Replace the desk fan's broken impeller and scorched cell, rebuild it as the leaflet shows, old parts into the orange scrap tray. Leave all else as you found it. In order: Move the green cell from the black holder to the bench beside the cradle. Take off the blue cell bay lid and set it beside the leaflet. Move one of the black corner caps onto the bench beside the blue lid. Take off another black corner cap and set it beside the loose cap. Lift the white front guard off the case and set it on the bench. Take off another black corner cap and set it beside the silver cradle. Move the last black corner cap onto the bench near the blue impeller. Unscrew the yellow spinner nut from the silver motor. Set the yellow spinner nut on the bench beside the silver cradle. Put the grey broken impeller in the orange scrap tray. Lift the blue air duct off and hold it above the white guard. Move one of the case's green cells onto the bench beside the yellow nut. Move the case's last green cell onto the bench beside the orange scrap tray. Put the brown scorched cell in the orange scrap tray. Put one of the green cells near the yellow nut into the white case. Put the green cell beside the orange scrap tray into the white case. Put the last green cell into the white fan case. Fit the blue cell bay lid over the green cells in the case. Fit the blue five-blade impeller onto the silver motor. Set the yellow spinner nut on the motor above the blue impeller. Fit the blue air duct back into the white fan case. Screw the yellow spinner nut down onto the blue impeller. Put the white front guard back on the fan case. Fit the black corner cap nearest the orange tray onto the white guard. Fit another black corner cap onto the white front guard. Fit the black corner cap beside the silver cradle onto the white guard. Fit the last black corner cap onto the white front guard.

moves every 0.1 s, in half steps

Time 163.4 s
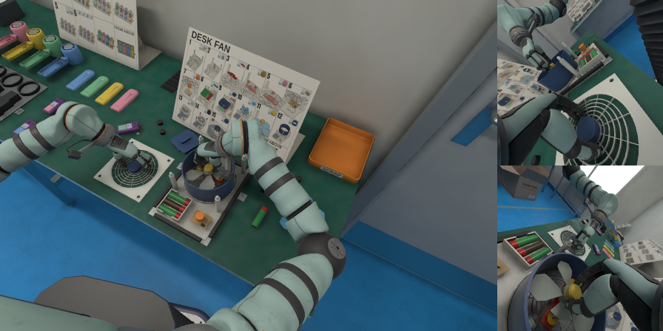C556 R481663357500600500411500545022t513522605i518559605m503555605e542631288 L423679367501600500401501511054t513494604i518428605m504428605e347641323

Rt501511497i500491498m501498499
Rt501509498i500493499
Rt501509498
Rt501510498i499494499m500497499
Rt501511497i499492498m500496499
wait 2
R500498498500456500500
R500498498500410498500
R498498498500394500500t501511497i500491498m500496498
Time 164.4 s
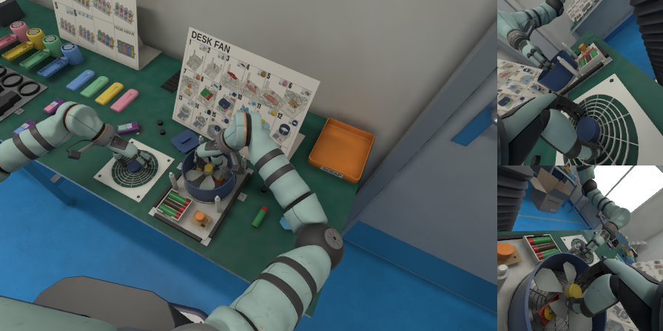C556 R481663357500600500403500523019t513524604i517557605m504555605e539627293 L423679367501600500401500511054t513494604i518428605m504428605e347641323

R498498498500394500500t501512496i500490497m500496498
R498498498500394500500t501514496i500489497m500495498
R501496496500392498500t501515496
R501496496500394498500
R501498496502394498500t501515495
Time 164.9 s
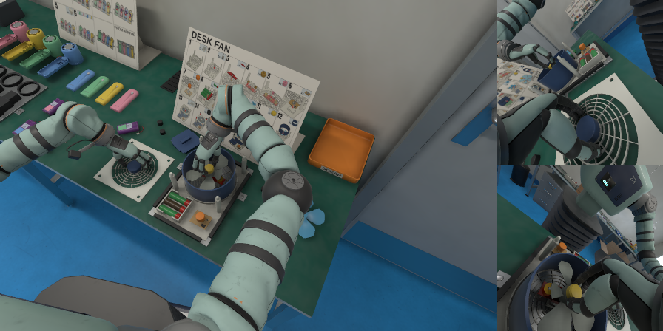C556 R481663357500600500436500423018t513524604i518556605m503554604e521610311 L423679367501600500401501511054t513494604i518428605m504428605e347641323

R501496496502392500500
R501496496500392498500
R501496496500392498500t501510497i500493498m501498499
R503496496502392498500t501511497i500492498
R503498496502394500500t501512497m500497499
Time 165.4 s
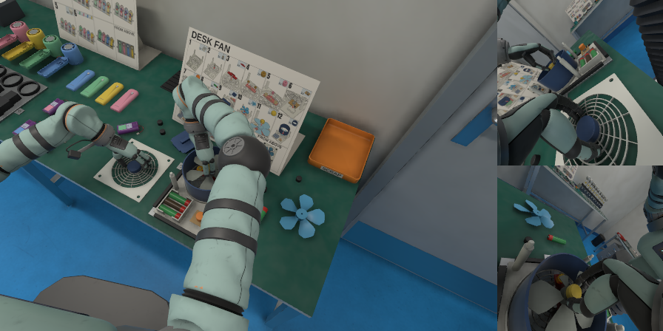C556 R481663357500600500532500405019t513524604i518556605m504554605e503597317 L423679367501600500401501511054t513494604i518428605m504428605e347641323

R503498496500394500500i499491498m500496499e488468500
R502496498500394498500t501514496i499490497
R502496498500394498500t501515495
R502498498500394500500
R502498498500394500500t502515495i500490497e538472487
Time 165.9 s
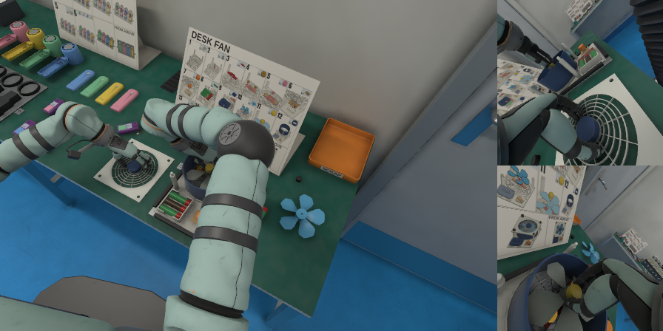C556 R481663357501600500595500469018t512525604i518556605m503554605e505586316 L423679367501600500401501511054t513494604i518428605m504428605e347640323

R502496498500396500500
R502496500500396502500
R502498500500394502500
R500496500500394500500
R500496500500396500500
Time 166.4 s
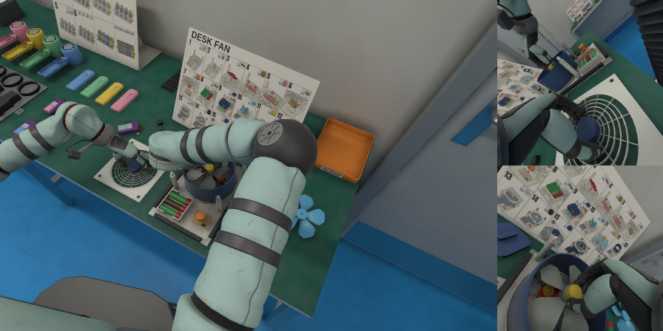C556 R481663357501600500569499572018t512524604i518556605m503554605e520578310 L423679367501600500401501511054t513494604i518428605m504428605e347641323

R500498500500396502500
R500498500500396502500
R502496498500394502500
R500498498498394502500
R500498498498402502500t501511497i499492498
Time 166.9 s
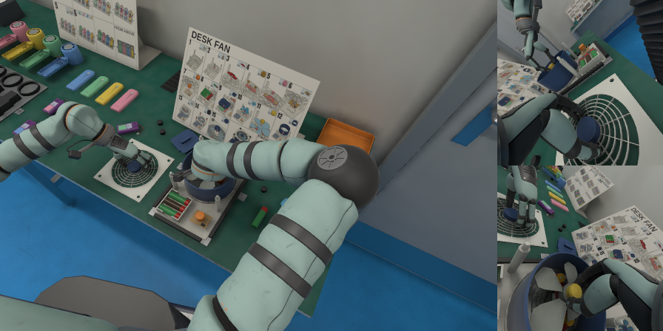C556 R481663357502600500485500599018t513525604i518556605m503554605e537578298 L423679367501600500401501511054t513494604i518428605m504428605e347641323

R500496500499440504500t500504499i500497499m500499499
R500496500501482504500t500499500i501500500m500501500
Rt499499500i500501500
Rt499498500i500502500m500502500
Rt499498500i500502500m500503500
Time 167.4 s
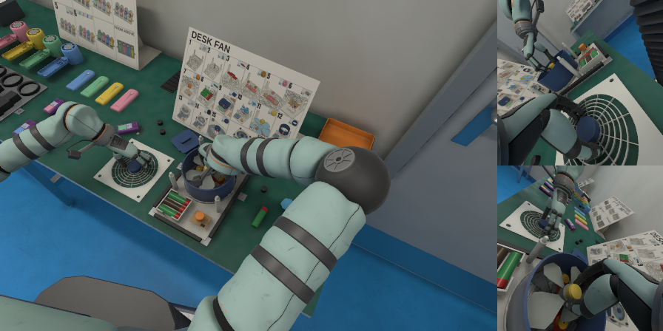C556 R481663357500600500451500587022t513522604i518558605m503555605e538576297 L423679367501600500401501511054t513494604i518428605m504428605e347641323

Rt500495500i500504500m500506500
hold
hold
hold
R500498498500506500500
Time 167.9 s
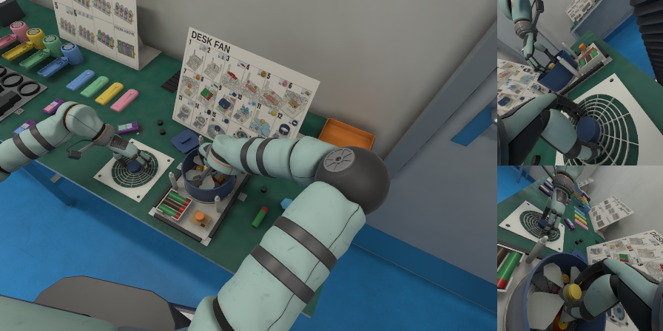C556 R481663357500600500451500587031t513518604i518562605m503561605e538576297 L423679367501600500401501511054t513494604i518428605m504428605e347641323

R500498498498544500500
R498498498500584500500m500501500
R498496498502604500500
R498496498502608500500e441502546
R498496500500608498500
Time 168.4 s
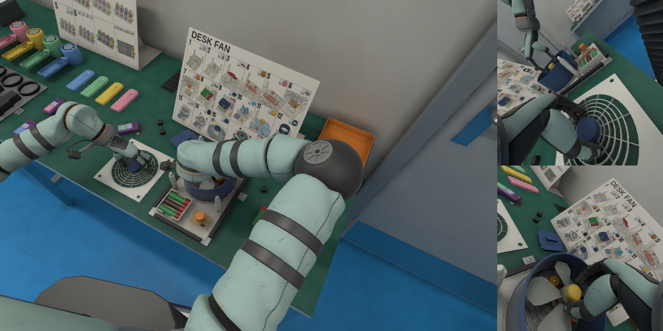C556 R481663357499600500522501598032t513518604i518562605m503562605e532579303 L423679367500600500401500511054t513494604i518428605m504428605e347641323

R498496500500608498500
R499498496500608498500
R501498496500608498500
R500496498500608498500
R501498496500608498500
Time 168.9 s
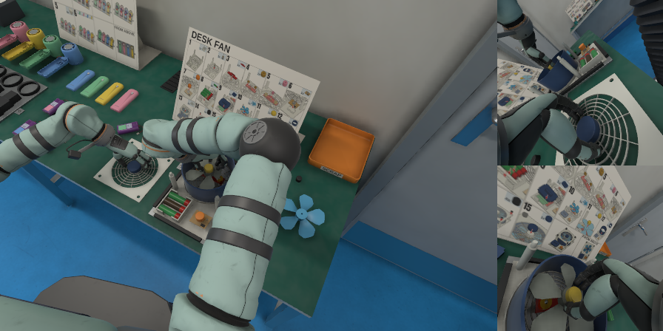C556 R481663357499600500597500522032t513517604i518562605m503562605e513582313 L423679367501600500401501511054t513494604i518428605m504428605e347641323

R501498496500606498500
R498496498500606500500
R500496498500606500500e468546514
R503498496500606500500
R503500496500604500500
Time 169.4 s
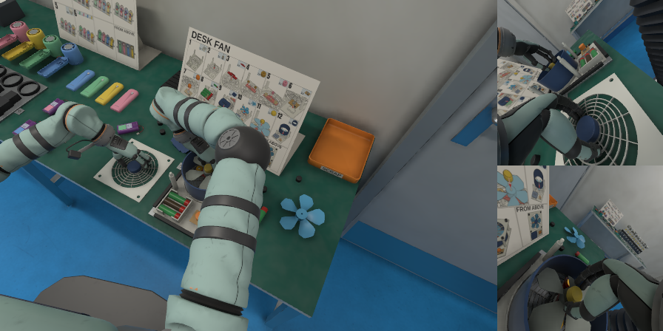C556 R481663357500600501570500428032t513517604i518562605m503562605e503592317 L423679367501600500401501511054t513494604i518428605m504428605e347641323

R501498496500604500500
R501498496500604500500
R503498496500604502500
R503498496502606502500
R503498496502606500500
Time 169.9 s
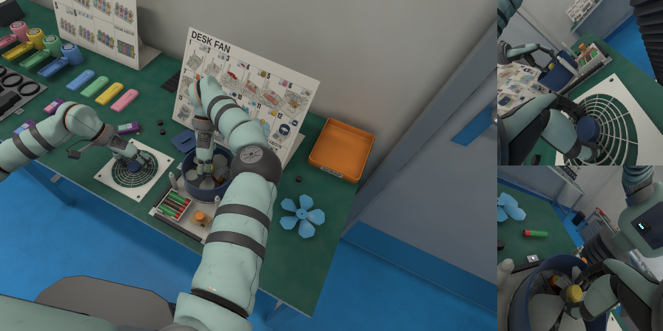C556 R481663357500600500476500403032t513517604i518562605m503562605e509602316 L423679367501600500401501511054t513494604i518428605m504428605e346641323

R503498496500606500500e573560468
R503498496500606502500
R503498496502606502500
R503496496502604500500
R502496498502606500500
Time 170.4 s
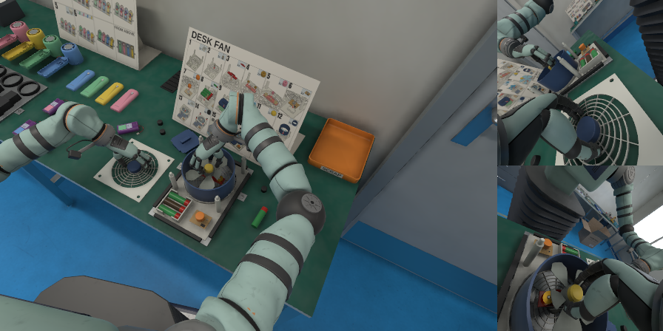C556 R481663357501600499409501460032t513517604i518562605m503562605e531619303 L423679367501600500401501511054t513494604i518428605m504428605e346641323

R500498498504606501500
R498496498504606501500e540564435
R498494498504598503500
R498494500504560503500
R498496500504522503500
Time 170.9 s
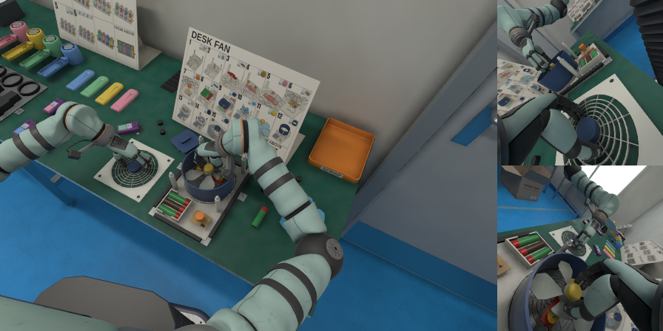C556 R481663357500600500411500545032t513517604i518562605m503562605e541633288 L423679367501600500401501511054t513494604i518428605m504428605e347641323

hold
Rt500502500i500497500m500498500
R498496498500498500500t500504500i500495500m500496500
Rt500504500
Rt500504500i500495500m500496500
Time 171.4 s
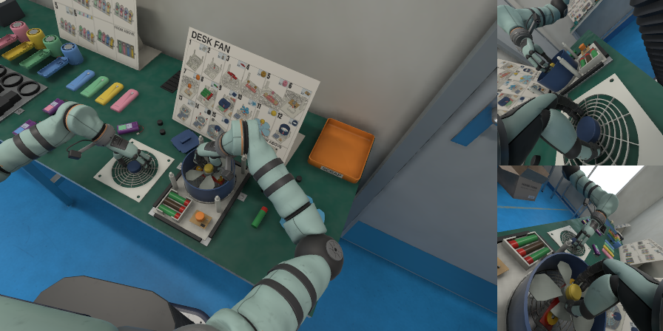C556 R481663357500600500411500545026t513520604i518558605m503559605e541633288 L423679367501600500401501511054t513494604i518428605m504428605e347641323

Rt500503500i499500500m500496500
Rt500503501m500496501
Rt500498500m500496500
Rm500495500
Rt500505499i500496499m500499499
Rt500510498i500493499m501498499
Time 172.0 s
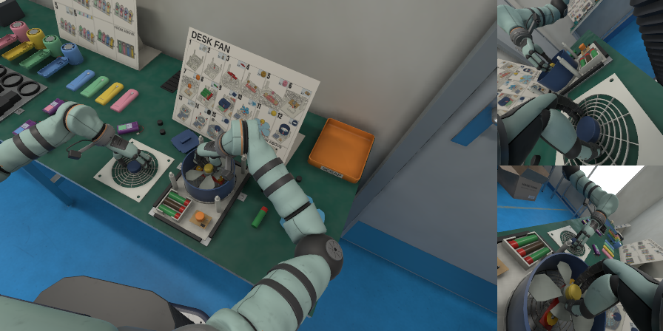C556 R481663357500600500411500545022t513521604i517558605m503554606e541633288 L423679367501600500401501511054t513494604i518428605m504428605e347641323

Rt501511498i500493499
Rt501511497i500493498m500497498
Rm500496498
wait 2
R501498496500456498500
R501498496500410498500
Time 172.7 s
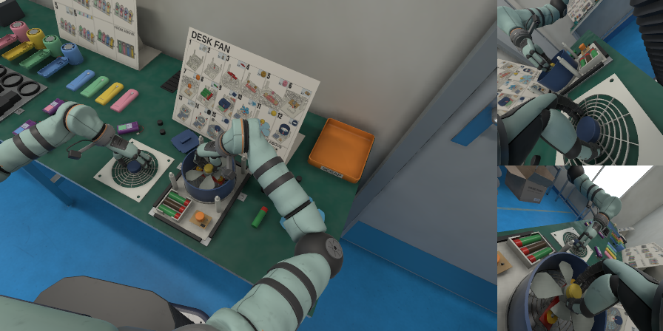C556 R481663357500600500406500533019t513524604i518557605m503554605e540631290 L423679367501600500401500511054t513494604i518428605m504428605e347641323

R498498498498394500500t501510497i500492498
R498496498500394500500t501512497i500491498
R501496496500394500500t501513497i499490498m500495499
R501496496500392500500t501514496
R501496496502392500500
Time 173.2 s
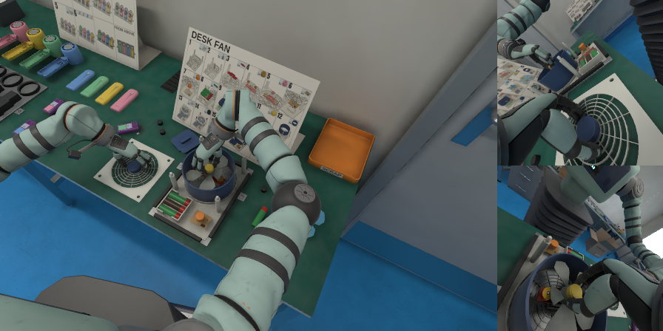C556 R481663357500600500416500446019t513524604i518556605m503554605e526614308 L423679367501600500401500511054t513494604i518428605m504428605e346641323

R501498496502394498500i500490497
R501498496502394498500
R500496498500392498500
R503496496500392498500
R503498496502394498500
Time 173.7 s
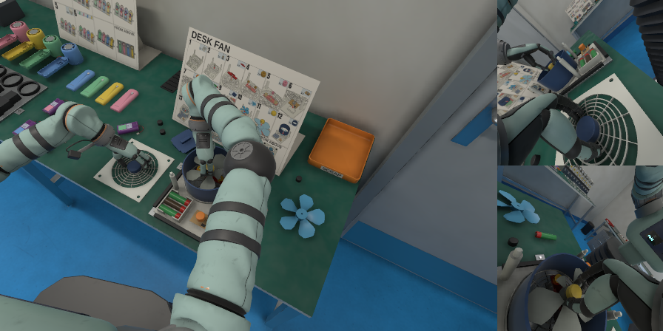C556 R481663357500600500512500401018t513524604i518556605m503553605e505599317 L423679367501600500401501511054t513494604i518428605m504428605e347641323

R503498496500394500500
R503496496500394500500e488466500
R503496496500392500500
R502498498500394500500
R502498498500394500500
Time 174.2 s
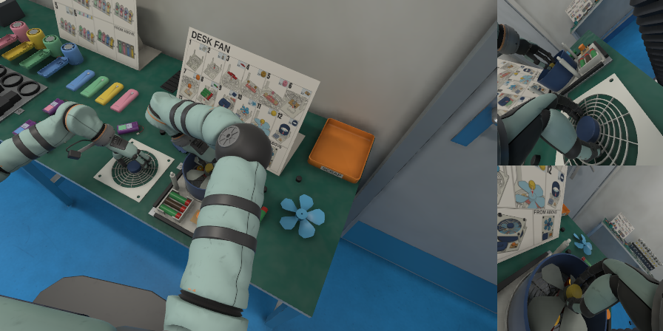C556 R481663357500600500587500450018t513524604i518556605m503553605e504588317 L423679367501600500401501511054t513494604i518428605m504428605e347640323

R502496498500394500500e534472489
R502498498500396500500
R502498500502396500500
R500496500500394502500
R500496498500394502500
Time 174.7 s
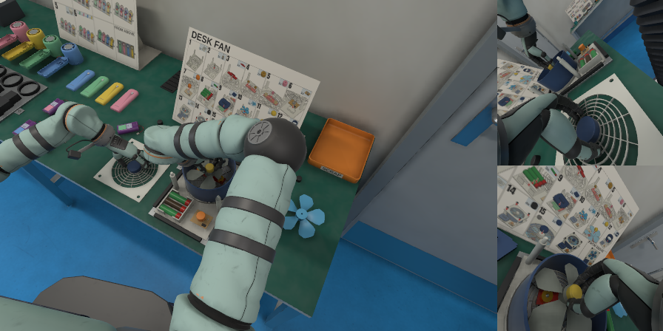C556 R481663357501600500582500557018t512524604i518556605m503553605e516580311 L423679367501600500401501511054t513494604i518428605m504428605e347641323

R500498500500396502500
R500498500500396502500
R500496498500394502500
R500498498500394502500
R500498498500396502500
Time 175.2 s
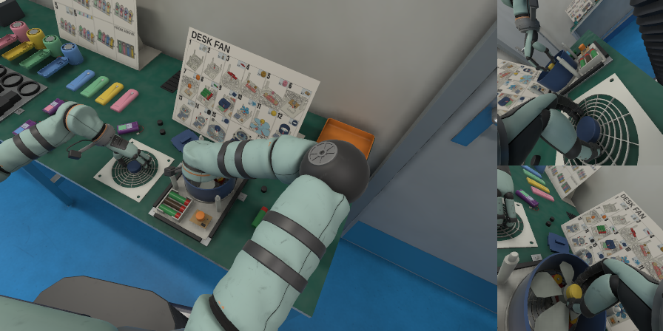C556 R481663357501600500495500600018t512524604i518556605m503553605e535578300 L423679367501600500401501511054t513494604i518428605m504428605e347641323

R500498498500402502500t503515495
R500496500499440504500
R500496500499482504500
R500498500500498502500
hold
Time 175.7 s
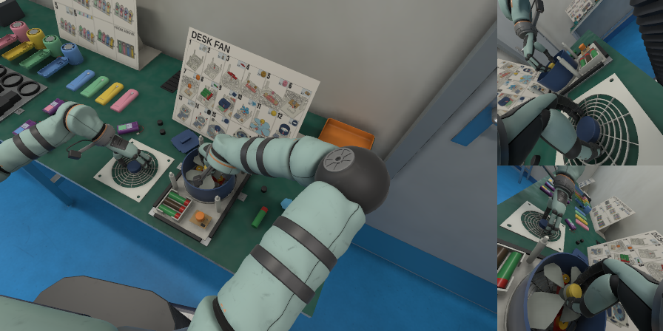C556 R481663357500600500450500587018t514525604i518556605m503553605e538576297 L423679367501600500401501511054t513494604i518428605m504428605e347641323

hold
hold
hold
hold
Rt500514496m501497499
hold
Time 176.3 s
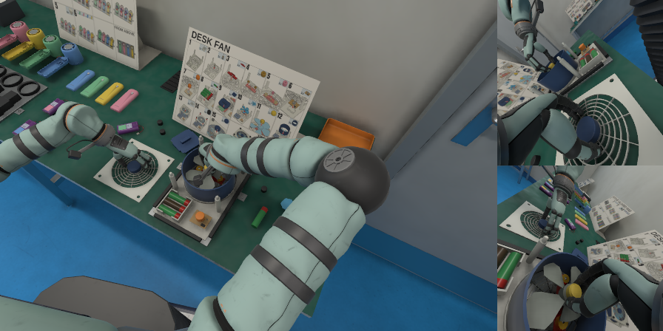C556 R481663357500600500450500587018t514524604i518556605m503553605e538576297 L423679367501600500401501511054t513494604i518428605m504428605e347641323

hold
R496488497
R498478498
R501468494
R504466488
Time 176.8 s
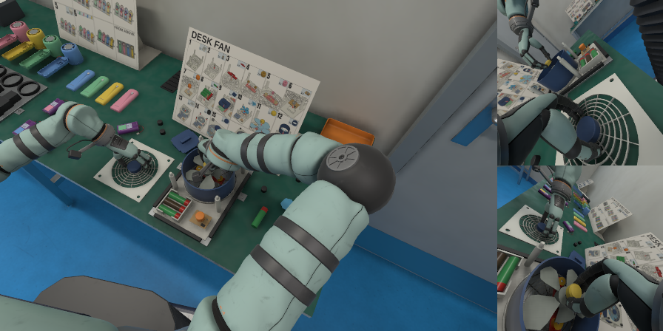C556 R481658356500600500450500587018t513524604i518556605m504553605e538573295 L423679367501600500401501511054t513494604i518428605m504428605e347641323

R516474470500496500500
R529484450500492500500
R540490429500488500500
R548492416500486500500
R549492414500488500500
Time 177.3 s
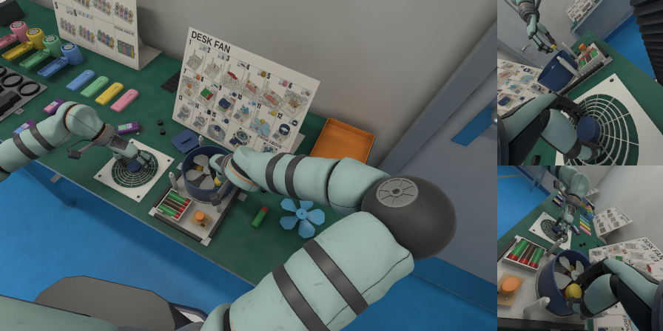C556 R490655342500600501444499583018t513524604i518556605m504553605e548569281 L423679367501600500401501511054t513494604i518428605m504428605e347641323

R544496421498488500500
R533506438498490500500
R523520455498492500500
R520544462498494500500
R521566465498496498500
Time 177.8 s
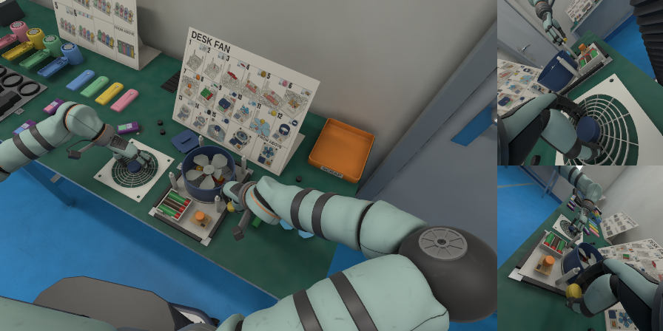C556 R499662326500600501437499577018t513524604i518556605m504553605e555571268 L423679367501600500401501511054t513494604i518428605m504428605e347641323

R519574464498494498500
R517570466500494500500
R511560479
R503546490
R499530496
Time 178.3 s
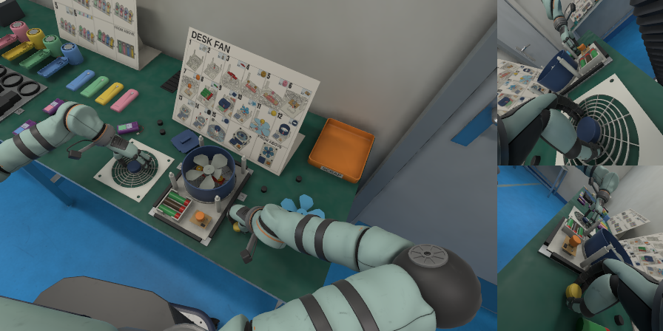C556 R503679320500600500434500575018t513524604i518556605m504553605e560585267 L423679367500600500401500511054t513494604i518428605m504428605e347641323

R498516500t500511497i499492498m500498499
R498506500t500504499i500497499m500499499
Rt500499500i500501500m500501500
Rt500499500m500501500
Rt500498500i500502500m500502500
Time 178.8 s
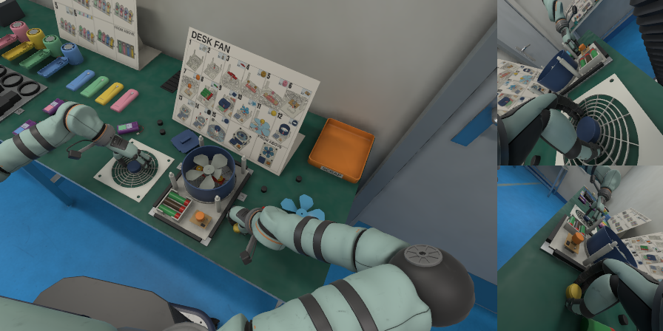C556 R503680320500600500434500575021t513523604i518557605m503555605e560587268 L423679367501600500401500511054t513494604i518428605m504428605e347641323

Rt500498500i500503500m500503500
Rt500494500i500506500m500507500
Rt500493500i500507500m500507500
Rt499493500i500507500
Ri500505500
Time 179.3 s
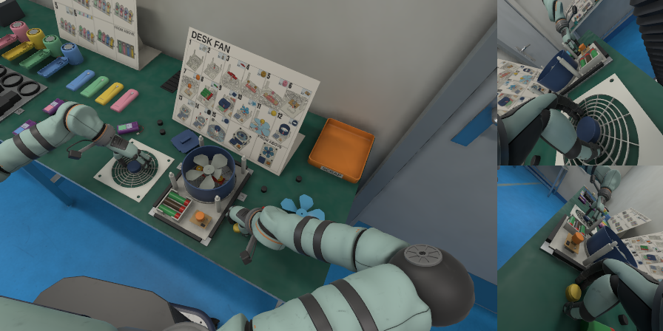C556 R503680321500600500434500575036t513516604i518565605m503562605e560587268 L423679367501600500401500511054t513494604i518428605m504428605e347641323

Rt500499500
Rt500501500
Ri500499500
Rt500507500i500496500m500498500
Rt501513498i499492499m500496499
R498494498t501517497i499489499m500495499
R498476498t500496500i500500501m500502500
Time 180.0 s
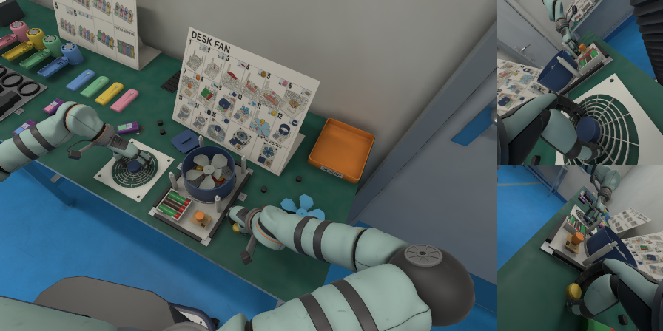C556 R503680321500600500434500575022t513525603i517560604m503559604e560587268 L423679367501600500401500511054t513494604i518428605m504428605e347641323

R498462498t499490502
R498470498t499488501
R498488498t500494501i500501500
Rt500499500
hold
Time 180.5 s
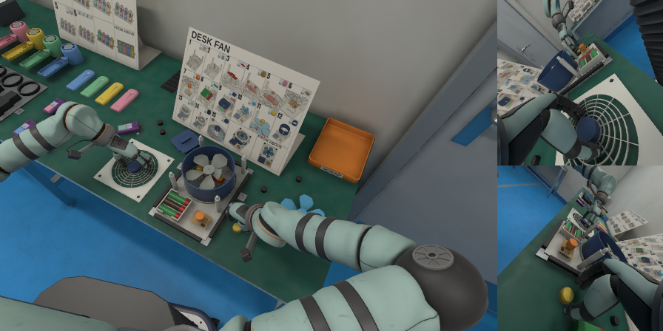C556 R503675320500600500434500575036t513515605i518563606m503563605e559583267 L423679367501600500401500511054t513494604i518428605m504428605e347641323

hold
hold
R498496498
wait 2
Ri500501500
Rt500495501i499507501m500493497
Rt500486501i498516501m501482485
Rt500480500i496519499m501475469
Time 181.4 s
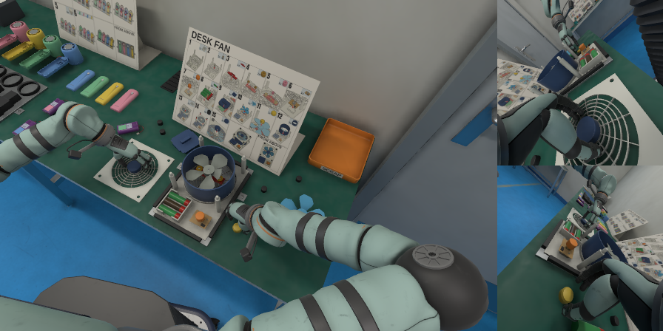C556 R503675321500600500434500575039t513511605i517570607m504555600e559582267 L423679367501600500401500511054t513494604i518428605m504428605e347641323

Rt500480498i496517498m501482464
Rt500485497i497512497m501491476
Rt500492498
Rm501499495
Rm500500496
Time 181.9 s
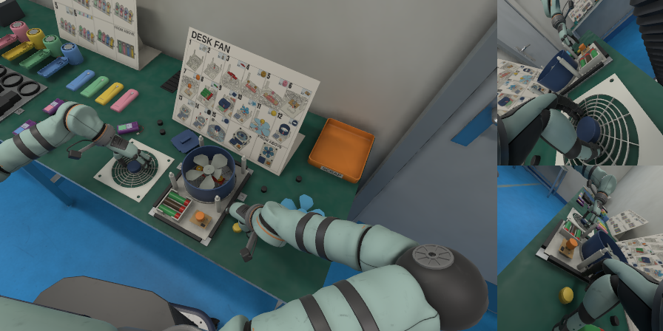C556 R503675321500600500434500575060t512490603i513589604m505536565e559583267 L423679367501600500401500511054t513494604i518428605m504428605e347641323

hold
hold
hold
hold
R498462498
R498428498
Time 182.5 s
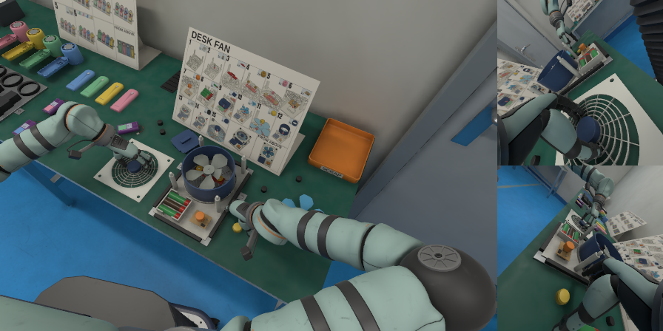C556 R503672320500600500434500575060t512490603i513589604m505536562e559580266 L424679367500600500401500511054t513494604i518428605m504428605e347641323

R498416498
R496420501500502500500t500507501i500493501
R485440518500516500500t500513501i500487501
R475464535498532500500t500516501i500484501
R464484555498548500500t500513500i500486500
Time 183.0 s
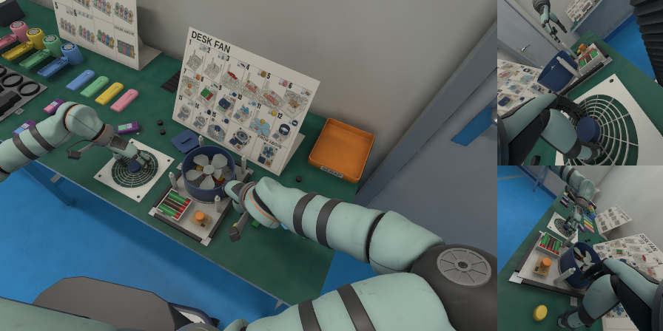C556 R499655326500600499448501585040t513503604i513574605m505536562e556569263 L423679367501600500401500511054t513494604i518428605m504428605e347641323

R456492570500560500500t500513500i500487500
R448494577502566500500t500504500i500497500
R446496577504568501500t501509500i501493500m500500499
R446504577504568499500t500503500i500497500m500501500e421508612
R449510575502566498500t500503500e406510608
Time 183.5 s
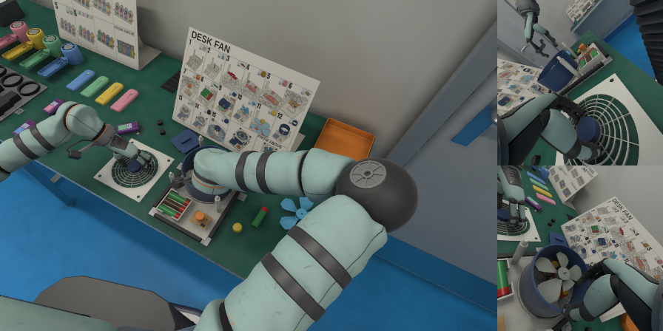C556 R486656348500600499508501600024t513514604i513564605m505537562e543573290 L423679367500600500401500511054t513494604i518428605m504428605e347640323

R454516566502558500500t500501500i500497500
R462518553502546500500t501508499i501491499m500500499
R480510529502526498500t500502500i500498500m500499500
Rt499500500i500502500
Rt499497500m500500501
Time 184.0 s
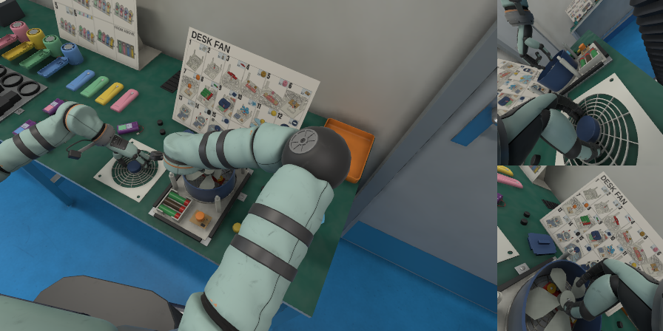C556 R479659358500600500535500594019t513517604i513561605m505536562e528576305 L423679367501600500401501511054t513494604i518428605m504428605e347641323

R501498496502500500500i499503500
Rt500499500
R500498498
hold
hold
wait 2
